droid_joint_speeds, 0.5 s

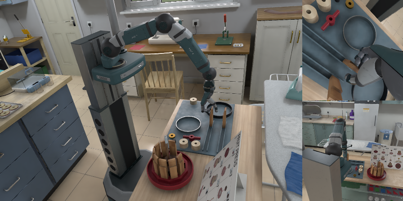R joints -23 65 84 31 -171, 594 201 896, 59 14 -80, -78 -19 -60, 14, tips 16 39 123, 23 68 92, 5 69 99. Torso joints 821. Base. Camera 1039 -834 1699, -57 63 -53, 79 59 -14

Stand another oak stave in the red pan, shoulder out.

[0.00, 0.01, 0.00, 0.00, 0.00, 0.86, 0.000, 0.000, 0.000, 0.000, 0.000, 0.000, 0.000, 0.000, 0.000, 0.000, 0.000, 0.000, 0.000]
